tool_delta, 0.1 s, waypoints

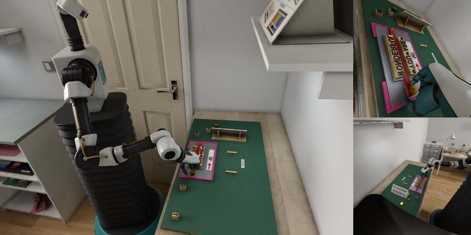R -1 743 733, 1 100 0, 85 -1 53, 19, tips 15 24 124, 15 73 126, 7 44 68, -10 41 61, -22 40 54. Base. Camera 789, -4 52 85, 100 9 0

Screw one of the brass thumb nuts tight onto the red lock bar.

R486498500500501502498t500501500i500493499m500500498r500500499l500500500 B500500500
